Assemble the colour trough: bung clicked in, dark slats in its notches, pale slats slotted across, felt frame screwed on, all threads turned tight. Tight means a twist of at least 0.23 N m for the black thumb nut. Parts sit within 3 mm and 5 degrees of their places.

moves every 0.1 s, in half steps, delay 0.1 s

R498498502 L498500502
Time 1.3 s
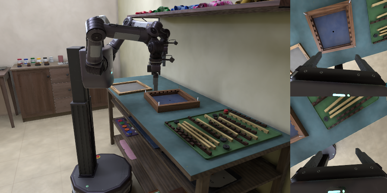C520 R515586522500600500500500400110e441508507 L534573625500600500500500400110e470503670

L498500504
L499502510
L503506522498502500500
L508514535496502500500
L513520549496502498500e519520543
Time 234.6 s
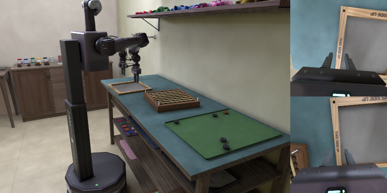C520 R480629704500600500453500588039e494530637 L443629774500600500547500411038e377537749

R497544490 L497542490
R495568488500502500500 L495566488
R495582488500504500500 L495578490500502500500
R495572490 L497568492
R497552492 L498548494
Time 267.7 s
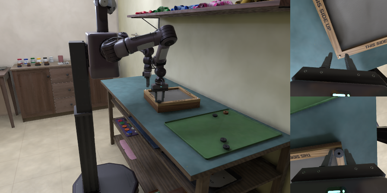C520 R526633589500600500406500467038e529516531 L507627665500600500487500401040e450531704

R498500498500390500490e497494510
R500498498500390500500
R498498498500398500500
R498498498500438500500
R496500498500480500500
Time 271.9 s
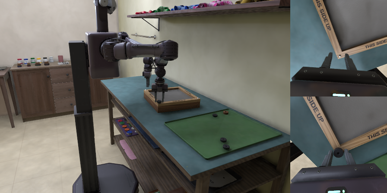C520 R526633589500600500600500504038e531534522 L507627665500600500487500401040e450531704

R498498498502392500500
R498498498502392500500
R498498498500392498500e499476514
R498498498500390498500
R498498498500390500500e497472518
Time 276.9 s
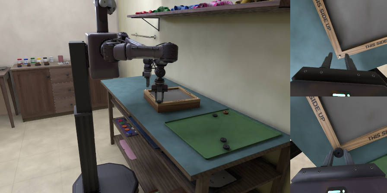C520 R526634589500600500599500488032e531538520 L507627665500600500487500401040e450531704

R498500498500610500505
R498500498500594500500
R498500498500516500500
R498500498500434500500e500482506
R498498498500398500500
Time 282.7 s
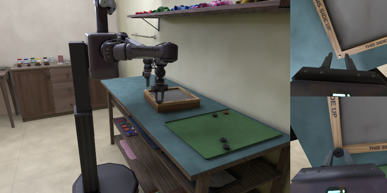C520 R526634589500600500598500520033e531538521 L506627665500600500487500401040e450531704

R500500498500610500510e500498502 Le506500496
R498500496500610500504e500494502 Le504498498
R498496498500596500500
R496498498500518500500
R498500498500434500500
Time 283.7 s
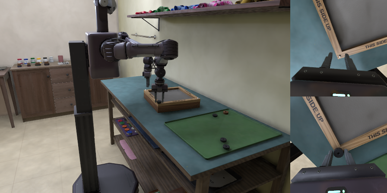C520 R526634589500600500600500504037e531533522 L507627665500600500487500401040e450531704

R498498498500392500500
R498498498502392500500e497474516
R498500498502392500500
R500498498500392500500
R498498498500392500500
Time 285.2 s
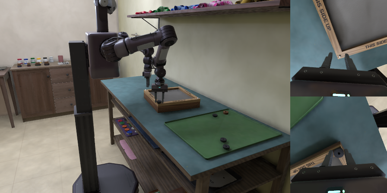C520 R526634589500600500400500498037e529517531 L507627665500600500487500401040e450531704

R498498498500392500500
R498500496500392500491e500500504
R498498498502392500500
R498498498502400500500
R500498498500436500500
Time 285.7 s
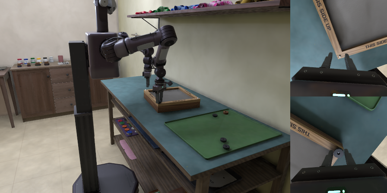C520 R526634589500600500451500413037e529516531 L507627665500600500487500401040e450531704

R498500498500478500500
hold
hold
R498500498500500500494
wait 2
R498500498500542500500
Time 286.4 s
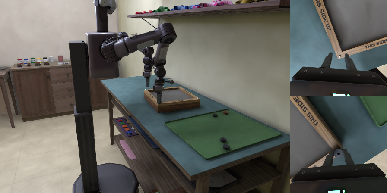C520 R526634589500600500477500403032e528514533 L507627665500600500487500401040e450531704

R498500498500586500500
R498500498500602500500
R498500498500602500500
R500500498500602500500
R500500498500602500500
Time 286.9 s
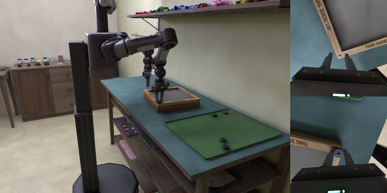C520 R526634589500600500420500440033e530520529 L507627665500600500487500401040e450531704

R500500498500604500500
R500500498500604500500e502522494
R500500498500604500500
R500498500500602500500
R498498498500602502500
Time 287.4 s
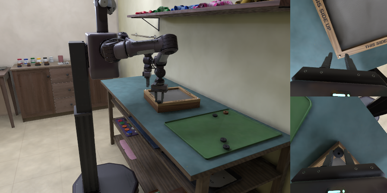C520 R526634589500600500409500541033e531527525 L506627665500600500487500401040e450531704

R498500498500602500500
R498500498500602500500
R498500498500602500500e500522498
R498500498500604502500
R498500498500604502500
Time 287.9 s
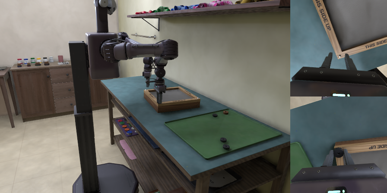C520 R526634589500600500482500598033e531534522 L507627665500600500487500401040e450531704

R498500498500604500500
R498500498500602498500e500512500
R498500498500602500500e502492506
R498500498500602500510
R498498500500604500505e500510500
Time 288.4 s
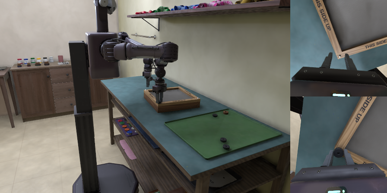C520 R526634589500600500571500571033e531537521 L507627665500600500487500401040e450531704

R498498500500588500500e502494506
R498500498500518500500
R498500498500444500500
R498498498500410500500e501476508
R498498498500402500500
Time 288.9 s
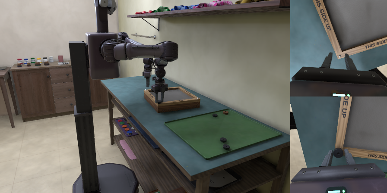C520 R526634589500600500581500558038e531536521 L507627665500600500487500401040e450531704

R498498498502402500500
R498500498502402500500
R500498498500402500500
R498498498500402500500
R498498498500402498500
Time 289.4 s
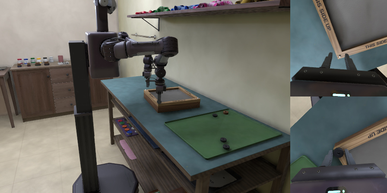C520 R526634589500600500500500600038e531530524 L507627665500600500487500401040e450531704

R498500498500404500500
R498498498500404500500
R498498498502402500500
R498498498502402500500e495474514
R498500498500402500462
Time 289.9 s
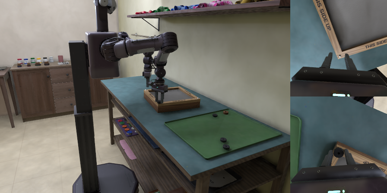C520 R526634589500600500420500560038e531525526 L507627665500600500487500401040e450531704

R498498498500402500500
R498498498500410500500
R498500498502444500500
hold
R498500498500496500500
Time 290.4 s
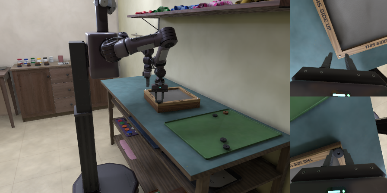C520 R526634589500600500400500493032e529519530 L506627665500600500487500401040e450531704

hold
hold
hold
R498500498500544500500e502506498
R498500498500590500500
R498500496500606500500
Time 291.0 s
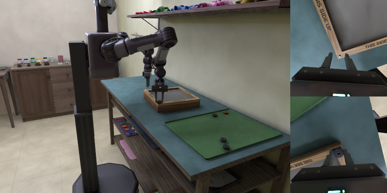C520 R526634589500600500400500497032e529519530 L507627665500600500487500401040e450531704

R498498498500482500500
hold
hold
hold
hold
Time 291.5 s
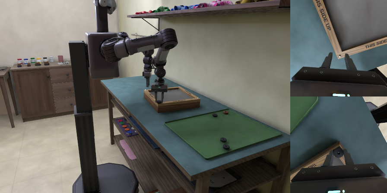C520 R526634589500600500402500518032e530521529 L506627665500600500487500401040e450531704

R498498498502512500500
R498498498500526500500e500502502
R498498498500536500500
R498498498500536500500
R498498498500524500500
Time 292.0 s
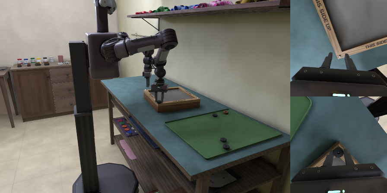C520 R526634589500600500406500535033e530521529 L507627665500600500487500401040e450531704

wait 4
R498498496
R496498496
hold
hold
R496498496500518500500
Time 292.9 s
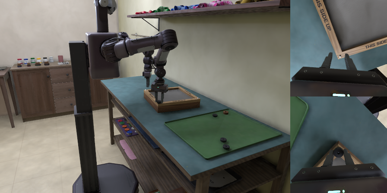C520 R526634589500600500409500541032e530522528 L507627665500600500487500401040e450531704

R496498496500534500500
R498498498500540500500
R498498498500536500510
R498498498500522500505
hold
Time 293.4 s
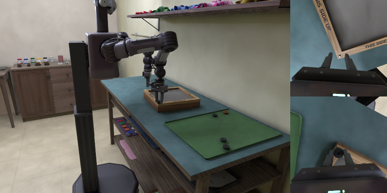C520 R526634589500600500422500562032e530524527 L507627665500600500487500401040e450531704

hold
hold
hold
R498500498500502500500
hold
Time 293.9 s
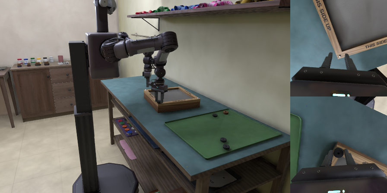C520 R526634589500600500424500565037e530524527 L507627665500600500487500401040e450531704

hold
hold
R498498498502500500463
hold
hold
hold
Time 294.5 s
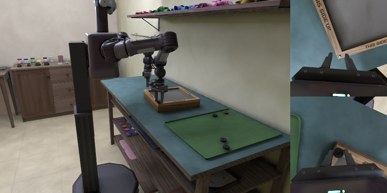C520 R526634589500600500425499566037e530524526 L507627665500600500487500401040e450531704

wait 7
R498500498500500500500
hold
hold
R498500498500512500500
R498500498500520500500
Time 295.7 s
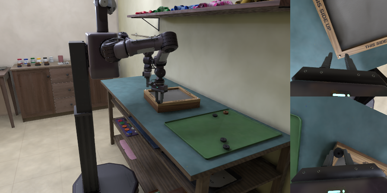C520 R526634589500600500425500566032e530524526 L507627665500600500487500401040e450531704

R498500498500516500500
R498498498500508500500
hold
hold
R498498498500514500500
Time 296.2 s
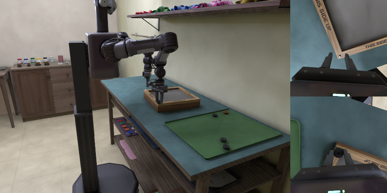C520 R526634589500600500431500572032e530525526 L507627665500600500487500401040e450531704

R498498498500522500500
R498498498500518500500
hold
hold
R498500498500512500500
